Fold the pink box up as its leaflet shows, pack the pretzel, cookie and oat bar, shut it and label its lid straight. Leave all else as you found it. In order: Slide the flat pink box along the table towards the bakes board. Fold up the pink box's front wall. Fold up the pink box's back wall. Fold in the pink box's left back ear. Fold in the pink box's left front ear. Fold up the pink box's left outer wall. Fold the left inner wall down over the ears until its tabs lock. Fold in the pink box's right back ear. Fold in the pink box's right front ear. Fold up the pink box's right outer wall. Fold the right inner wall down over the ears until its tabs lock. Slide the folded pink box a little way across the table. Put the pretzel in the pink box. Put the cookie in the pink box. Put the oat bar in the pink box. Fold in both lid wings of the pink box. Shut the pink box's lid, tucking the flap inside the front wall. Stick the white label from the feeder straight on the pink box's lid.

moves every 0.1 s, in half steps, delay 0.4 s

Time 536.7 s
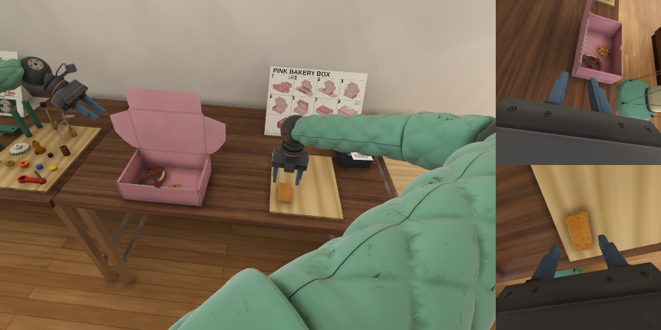C543 R539672408499600500599501486066e590554309 L377633448575566492491498400035e267575347

R498510496
R499524495500498500500
R500540496
R498548499500498500497
R498542499501498498496e479524531
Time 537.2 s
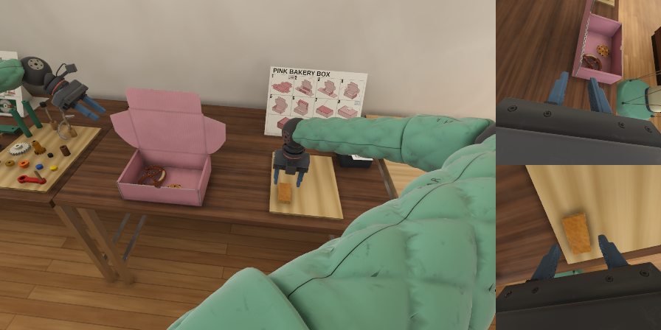C543 R539673408500600500599500486066e590555309 L377633448575566492491498400035e267575347

R499528497501500498500e482516526 Le514506511
R499512497500500500497
R499502497
R499504495500500500497
hold
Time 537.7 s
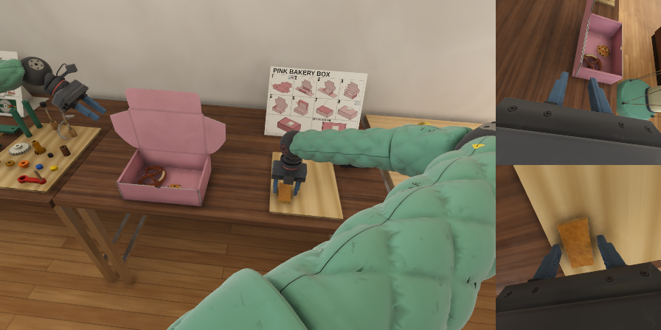C543 R539684408500600500599500488062e588559312 L377634448575566492491498400035e267576347

R500496500500500500497
hold
R499496497500500500497
hold
R499496497500500500497
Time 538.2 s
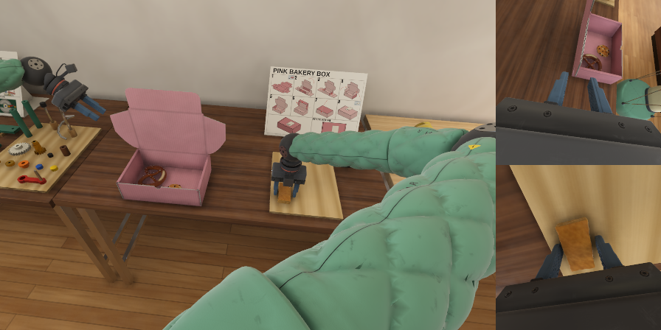C543 R539686408500600500599500488053e588560313 L377633448575566492491498400035e267575347

hold
R499498497500500500497
hold
R499498497501500498497
hold
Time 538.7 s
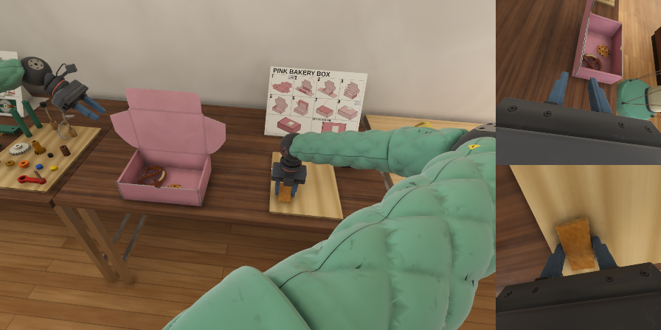C543 R539685408500600500599500488047e588560312 L377633448575566492491498400035e267575347

R499498497500500500500
hold
hold
R499452497
R498404499e507464492
R490382501e506458494
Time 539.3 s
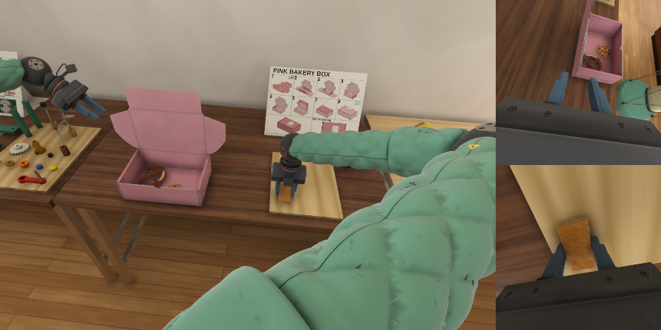C543 R539685408500600500599500488043e588560313 L377634448575566492491498400035e267575347

R476392502e498464503 Le516508512
R443424510500498500500e479478531
R412460517e461494556
R394480524e444492576
R391498521
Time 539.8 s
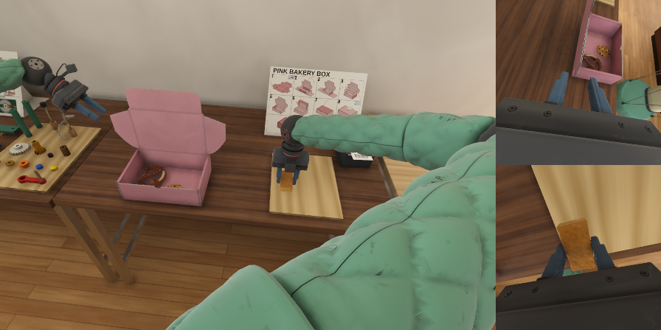C543 R538667408500600500599500488043e591553308 L377633448575566492491498400035e267574347

R393498519500498500500
R391496518e432508578
R394498517e427506577
R390498520502498501500e426514575
R390500520e423516573
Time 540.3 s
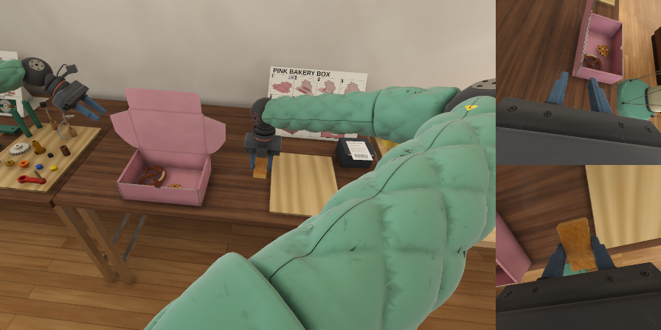C543 R513660414500600500599500489043e583549319 L377634448575566492491498400035e267576347

R391502521500498500500e416516573
R394502520e418518565
R391496521e415516563
R393498519502498501500e411522561
R402498518e417522552
